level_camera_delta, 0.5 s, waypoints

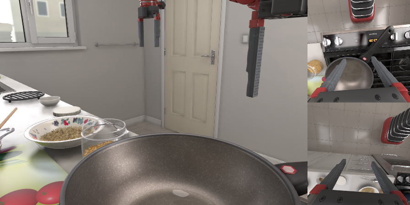R -19 9 953, 0 100 0, 68 0 -73, 80. L 179 69 306, 0 100 0, 68 0 -73, 80. Camera 1176, 0 26 97, 100 1 0

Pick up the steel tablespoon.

R493505483497513498500 L501500501
